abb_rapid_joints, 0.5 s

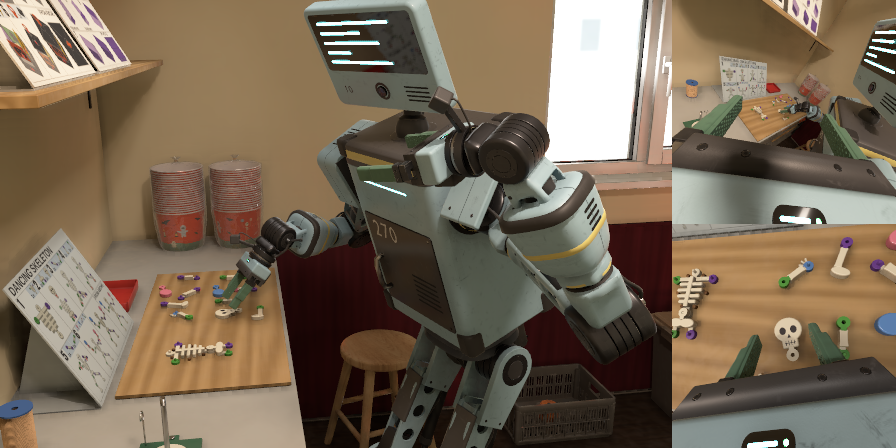R joints -13 42 14 138 -156 67 29, 362 -393 877, 65 -6 -76, -9 -100 1, 66. L joints 44 69 28 113 -39 78 -9, 335 337 1353, 30 -94 -16, -90 -33 27, 110. Torso joints 470. Base. Camera 867 1186 1528, -44 -86 -27, -89 46 -2
T_ROB_R: MoveAbsJ [-13.1,41.7,13.6,137.9,-155.6,67.2,29.3], vmax, fine, tool0;
T_ROB_R: g_MoveTo 66.3;
T_ROB_L: MoveAbsJ [43.9,69.2,28.1,112.8,-38.9,77.9,-8.8], vmax, fine, tool0;
T_ROB_L: g_MoveTo 110.0;
Set_torso [470.1];
Set_base [0.0,0.0,0.0];

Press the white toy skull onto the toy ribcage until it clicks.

T_ROB_R: MoveAbsJ [-15.1,41.1,14.4,137.3,-156.3,64.2,28.4], vmax, fine, tool0;
T_ROB_L: MoveAbsJ [43.8,69.1,28.0,112.8,-39.1,77.9,-8.9], vmax, fine, tool0;
Set_torso [471.4];
Set_base [0.0,-0.1,0.0];
